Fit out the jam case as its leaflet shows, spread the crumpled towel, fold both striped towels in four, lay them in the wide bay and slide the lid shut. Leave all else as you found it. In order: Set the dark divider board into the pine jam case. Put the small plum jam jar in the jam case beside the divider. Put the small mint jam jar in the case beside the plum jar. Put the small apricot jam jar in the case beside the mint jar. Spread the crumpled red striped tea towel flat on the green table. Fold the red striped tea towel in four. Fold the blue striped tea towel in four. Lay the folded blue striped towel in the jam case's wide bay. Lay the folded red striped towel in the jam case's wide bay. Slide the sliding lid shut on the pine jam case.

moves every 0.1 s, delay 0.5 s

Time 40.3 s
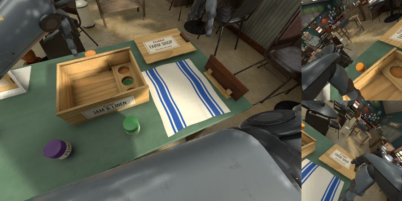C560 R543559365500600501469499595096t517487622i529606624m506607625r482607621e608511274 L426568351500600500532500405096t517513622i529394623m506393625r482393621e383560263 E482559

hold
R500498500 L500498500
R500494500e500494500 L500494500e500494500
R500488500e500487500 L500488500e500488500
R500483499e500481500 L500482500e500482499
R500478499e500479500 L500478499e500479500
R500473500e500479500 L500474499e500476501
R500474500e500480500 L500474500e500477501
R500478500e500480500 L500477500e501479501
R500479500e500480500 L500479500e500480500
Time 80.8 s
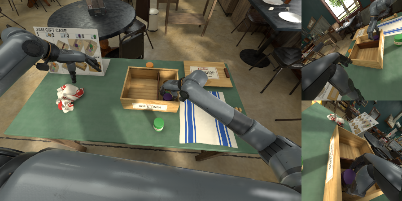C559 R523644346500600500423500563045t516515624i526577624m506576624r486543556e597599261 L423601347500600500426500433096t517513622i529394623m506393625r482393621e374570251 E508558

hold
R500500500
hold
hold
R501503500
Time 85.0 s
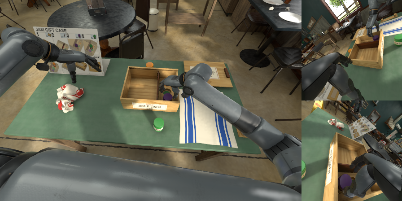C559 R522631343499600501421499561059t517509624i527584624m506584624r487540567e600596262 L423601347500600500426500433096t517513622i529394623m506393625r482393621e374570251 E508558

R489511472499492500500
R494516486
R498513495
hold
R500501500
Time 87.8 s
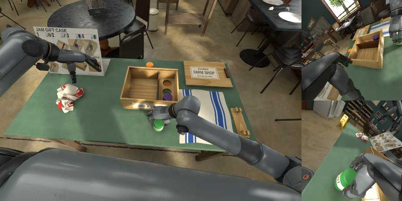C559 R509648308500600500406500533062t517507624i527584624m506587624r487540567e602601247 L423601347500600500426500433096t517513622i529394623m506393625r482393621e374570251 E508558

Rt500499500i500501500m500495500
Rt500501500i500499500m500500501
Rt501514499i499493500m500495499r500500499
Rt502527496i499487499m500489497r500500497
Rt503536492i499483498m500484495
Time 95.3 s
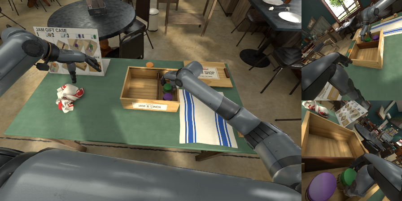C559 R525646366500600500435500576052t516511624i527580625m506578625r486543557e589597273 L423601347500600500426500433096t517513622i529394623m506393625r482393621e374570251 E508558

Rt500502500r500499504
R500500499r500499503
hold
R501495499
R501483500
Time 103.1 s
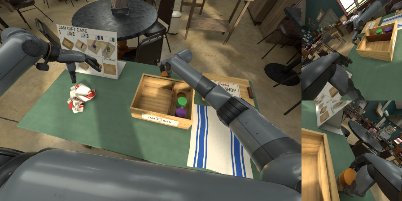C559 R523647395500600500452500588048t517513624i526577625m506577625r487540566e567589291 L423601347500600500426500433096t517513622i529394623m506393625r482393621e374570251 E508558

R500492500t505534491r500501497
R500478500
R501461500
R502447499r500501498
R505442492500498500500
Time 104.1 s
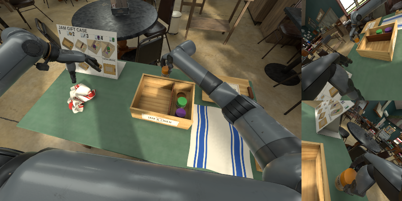C559 R523633394500600500452500588046t516514624i526577625m506577625r487541558e572586291 L423601347500600500426500433096t517513622i529394623m506393625r482393621e374570250 E508558

R532501449499479500500
R526505457499482500500
R518513471499487500500
R509523487
R502530496
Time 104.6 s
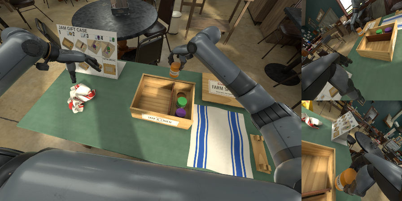C559 R535615376500600501432499573046t516514624i526577625m506577625r487542556e593585281 L423601347500600500426500433096t517513622i529394623m506393625r482393621e374570251 E508558

R500532500
R499530500
R500526499
R500517499
R500507499
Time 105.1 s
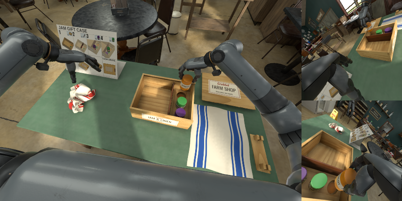C559 R547620358500600501415500552046t516514624i526577625m506577625r487542556e605586267 L423601347500600500426500433096t517513622i529394623m506393625r482393621e374570251 E508558

hold
hold
R500499500
R500500500
R500502501
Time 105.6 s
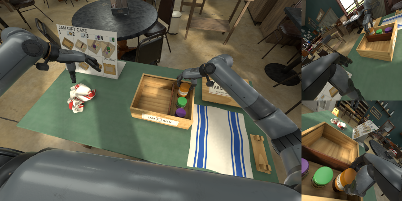C559 R547635357500600500415500552046t516514624i526577625m506577625r487542556e603591265 L423601347500600500426500433096t517513622i529394623m506393625r482393621e374570251 E508558

R501504501
R501505501
R501505501
R500504500
R500504500
R500505500
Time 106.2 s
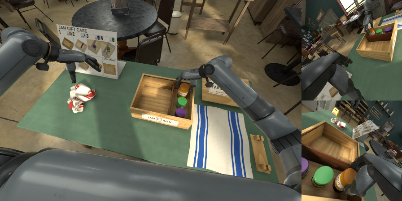C559 R547636357500600500415500552046t516514624i526577625m506577625r487542556e602591265 L423601347500600500426500433096t517513622i529394623m506393625r482393621e374570251 E508558

R500505500
R500505500
R500504500
R500504500
R500505499
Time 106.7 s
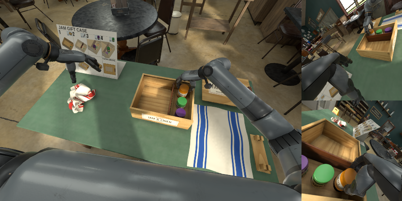C559 R547639358500600500415500552046t516514624i526577625m506577625r487542556e602592265 L423601347500600500426500433096t517513622i529394623m506393625r482393621e374570251 E508558

R500505499
R500505499
R500505500
R500505500
R500504500
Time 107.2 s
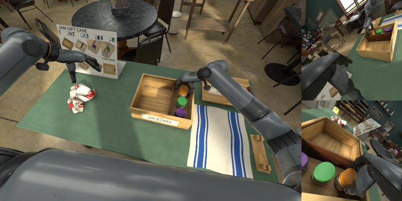C559 R548642358500600500415500552046t516514624i526577625m506577625r487542556e601593264 L423601347500600500426500433096t517513622i529394623m506393625r482393621e374570251 E508558

R500506499
hold
R500500500500500500500
R501499500
R501500500
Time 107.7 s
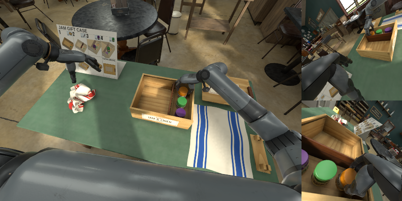C559 R548645358500600500415500552046t516514624i526577625m506577625r487542556e600594264 L423601347500600500426500433096t517513622i529394623m506393625r482393621e374570251 E508558

hold
hold
hold
Rt502527495i499486498m500487497r500501500
Rt501509499i500495499m500495499r500501500
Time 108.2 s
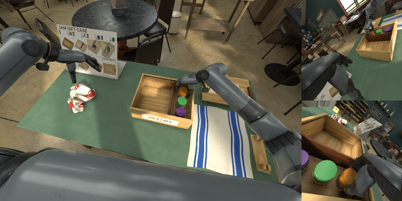C559 R547645358500600501415500552046t516514624i526578625m506577625r487542556e600594264 L423601347500600500426500433096t517513622i529394623m506393625r482393621e374570251 E508558

Rt500499500i500501500m500501500r500499500
Ri500501500m500501500r500499500
Rt500499500i500502500m500502500
Rt500498500i500502500m500502500
Rt501494500i500505500m500505500r500500502
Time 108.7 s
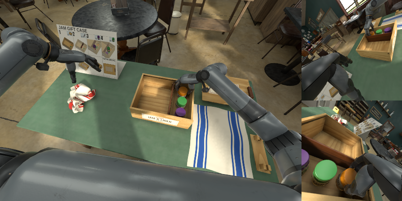C559 R547645358500600501415500552047t516514624i526578625m506578625r486543556e600594264 L423601347500600500426500433096t517513622i529394623m506393625r482393621e374570251 E508558

Rt501495500i501506500m500506500r500499505
Rt501498500i500503500m500503500r500498506
R500500500r500499504
Rt500501500i500499500r500500503
Ri500499500r500500504
Rr500500505
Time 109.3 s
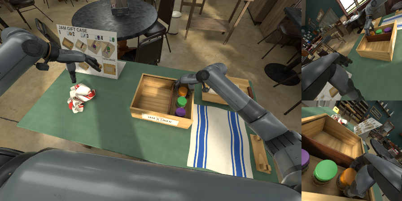C559 R547645358500600501415500552057t516509624i527583625m506583625r487542557e600594264 L423601347500600500426500433096t517513622i529394623m506393625r482393621e374570251 E508558

Rr500500505
R501498500r500501506
R501485500
R502469499
R510455494500502500500r500500498
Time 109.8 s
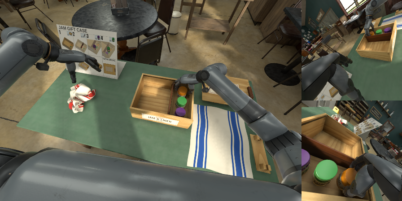C559 R547645358500600501415500552058t517510624i527584625m506585625r487540564e600594264 L423601347500600500426500433096t517513622i529394623m506393625r482393621e374570251 E508558

R520450486499505500500r500500497
R534455475499510500500r500500497
R545464466499513501500
R551469463499514501500
R552471462499515500500
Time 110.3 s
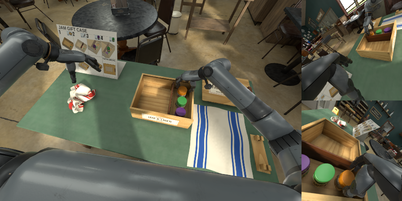C559 R548637358500600501415500552058t517510624i527584625m506585625r487541571e602592264 L423601347500600500426500433096t517513622i529394623m506393625r482393621e374570251 E508558

R551472463499515500500
R548473464499514500500
R542476469499512500500
R535480475499510500500e502489466
R525486483499507500500e499497478
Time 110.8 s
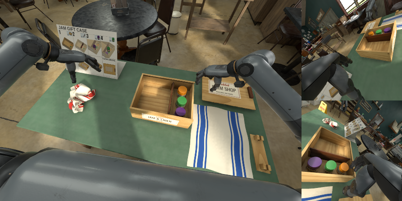C559 R569615343500600501427499569058t517510624i527584625m506585625r487541567e616583247 L423601347500600500426500433096t517513622i529394623m506393625r482393621e374570251 E508558

R516492489499504500500
R508497495499502500500
hold
R501500500
hold
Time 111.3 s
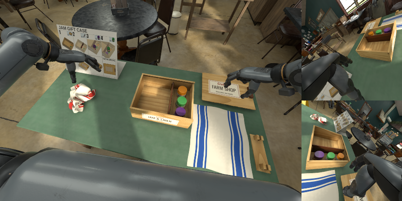C559 R591602326500600501444499583058t517509624i527584625m506585625r487541567e623572222 L423601347500600500426500433096t517513622i529394623m506393625r482393621e374570251 E508558

hold
B500500496
B499500490
B498500481
B498500474
R501500498 B498500467
R501500499 L502500500 B497500461
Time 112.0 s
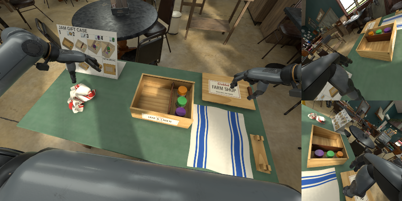C559 R594601324500600500447500585058t517509624i527584625m506585625r487541567e622572218 L423601347500600500426500433096t517513622i529394623m506393625r482393621e374570251 E508558

L501500501 B496500454
B496500449
R501500499 B496500444
B496500438
L501499500 B495500433
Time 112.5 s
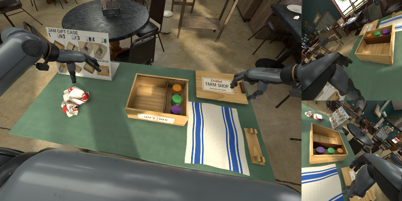C559 R594601324500600500447500585058t517509624i527584625m506585625r487541567e622572218 L423601347500600500426500433096t517513622i529394623m506393625r482393621e374570251 E508558

B495500429
B494501425
R500499499 B494501422
B494501419
R500500499 L501500500 B494501418
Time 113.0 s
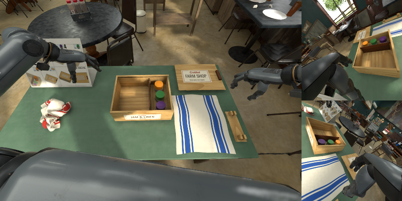C559 R595601324500600500447500585058t517509624i527584625m506585625r487541567e622572218 L423601348500600500426500433096t517513622i529394623m506393625r482393621e374570251 E508558

B494501416
L500500500 B494501415
B494501415
B494501416
B494501418
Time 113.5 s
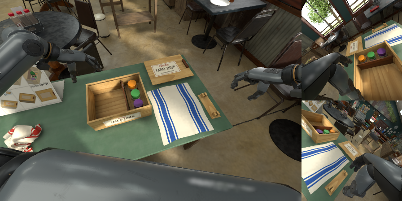C559 R595601324500600500447500585058t517509624i527584625m506585625r487541567e622572218 L423601348500600500426500433096t517513622i529394623m506393625r482393621e374570251 E508558

B494501419
B494501421
B495501425
B495501429
B495501433
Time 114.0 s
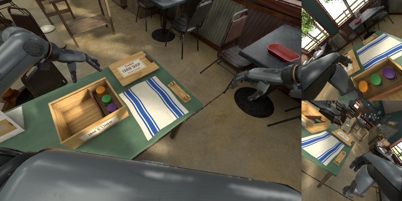C559 R595601324500600500447500585058t517509624i527584625m506585625r487541567e622572218 L423601348500600500426500433096t517513622i529394623m506393625r482393621e374570251 E508558

B495501436
L499500499 B496501442
B497501448
B497501454
R499500501 B497501460
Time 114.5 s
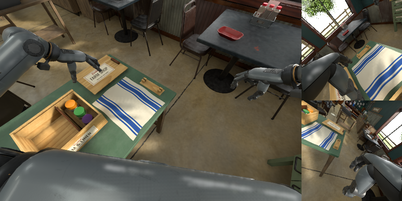C559 R595601324500600500447500585058t517509624i527584625m506585625r487541567e622572218 L423601348500600500426500433096t517513622i529394623m506393625r482393621e374570251 E508558

L499500500 B498501466
R499499500 B499501474
B499501480
R499500501 L499500500 B499501488
R499500501 L499500499
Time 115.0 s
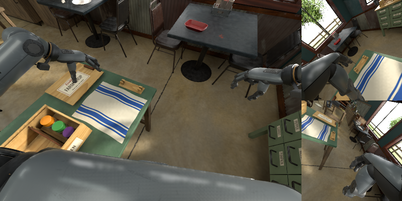C559 R595601324500600500447500585058t517509624i527584625m506585625r487541567e622572218 L423601348500600500426500433096t517513622i529394623m506393625r482393621e374570251 E508558

L499500499 B497501501
B490501505
B482501511
B475500519
B468500527
